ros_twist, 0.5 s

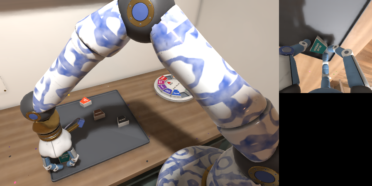R 384 370 830, 1 -1 -100, -99 11 -1, 39, tips 0 -53 146, 13 7 147, -13 7 147. Base. Camera -7 309 1385, 69 -36 -63, -45 -89 3

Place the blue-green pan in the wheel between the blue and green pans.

twist: {linear: {x: 0.000, y: 0.000, z: -0.003}, angular: {x: 0.00, y: 0.00, z: 0.00}}
gripper: {position: 0.026}
thumb: {thumb_x: 0.000, thumb_y: 0.022, thumb_z: 0.000}
index: {index_x: -0.009, index_y: -0.004, index_z: -0.001}
middle: {middle_x: 0.008, middle_y: -0.004, middle_z: -0.001}
cmd_vel: {linear: {x: 0.000, y: 0.000}, angular: {z: 0.000}}
